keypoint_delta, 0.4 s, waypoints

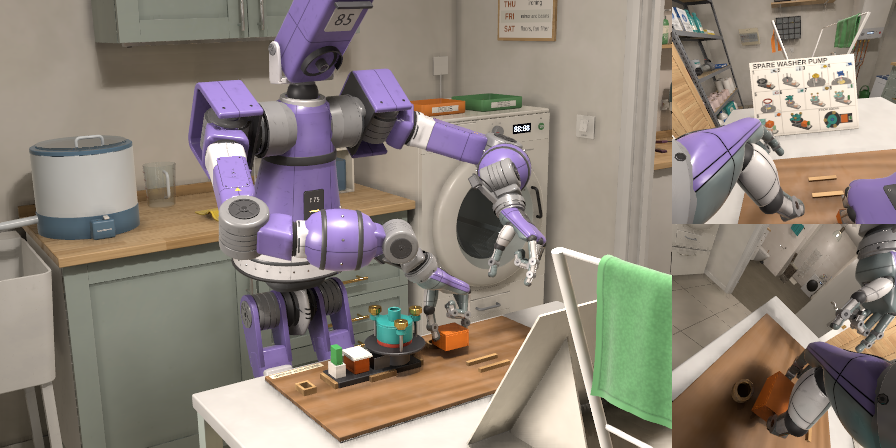R 207 606 1539, 8 98 -15, 89 -1 46, 32, tips 15 14 124, 15 79 125, 6 44 68, -10 40 60. L 328 501 1560, -34 88 -32, -69 0 73, 45, tips 15 -6 125, 15 -88 126, 6 -44 74, -10 -40 66. Base. Camera 665, -1 24 97, 100 3 0

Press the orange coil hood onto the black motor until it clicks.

R489422494508500509486500488t501518497i502482497m500500496r500501496 L499500500504500496498500503t500500500i500500500m500500500r500500500 B500500500
